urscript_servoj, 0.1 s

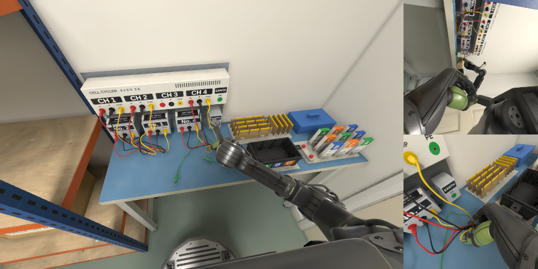R joints 26 29 -48 118 2 -92 129, 485 -118 79, 46 47 -75, 49 -84 -23, 7, tips 15 31 124, 15 63 126, 7 43 74, -10 41 66, -22 39 57. L joints -45 13 12 76 145 -105 -17, 70 213 47, -6 -74 66, -96 22 15, 10, tips 15 -34 125, 21 -59 126, 4 -59 126, -13 -60 122, -28 -62 109. Torso joints 444. Base. Head -9 49. Camera 97 -11 611, 65 -10 -75, -15 -99 0
servoj([0.4577, 0.5098, -0.8456, 2.0663, 0.0307, -1.6023, 2.2429]) # right
rq_move(235) # right
set_thumb([0.015, 0.031, 0.124]) # right
set_index([0.015, 0.063, 0.126]) # right
set_middle([0.007, 0.043, 0.074]) # right
set_ring([-0.010, 0.041, 0.066]) # right
set_little([-0.022, 0.039, 0.057]) # right
servoj([-0.7801, 0.2202, 0.2151, 1.3257, 2.5249, -1.8241, -0.3022]) # left
rq_move(228) # left
set_thumb([0.015, -0.034, 0.125]) # left
set_index([0.021, -0.059, 0.126]) # left
set_middle([0.004, -0.059, 0.126]) # left
set_ring([-0.013, -0.060, 0.122]) # left
set_little([-0.028, -0.062, 0.109]) # left
set_torso([0.444])
set_base([0.000, 0.000, 0.0000])
set_head([-0.1492, 0.8485])

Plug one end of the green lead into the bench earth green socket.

servoj([0.4276, 0.6398, -0.9687, 2.1040, -0.0284, -1.3610, 2.1172]) # right
rq_move(237) # right
set_index([0.015, 0.062, 0.126]) # right
set_middle([0.006, 0.044, 0.074]) # right
set_ring([-0.010, 0.040, 0.066]) # right
set_little([-0.021, 0.039, 0.059]) # right
servoj([-0.7792, 0.2198, 0.2148, 1.3241, 2.5242, -1.8242, -0.3031]) # left
rq_move(229) # left
set_little([-0.028, -0.061, 0.109]) # left
set_base([0.000, 0.000, 0.0001])
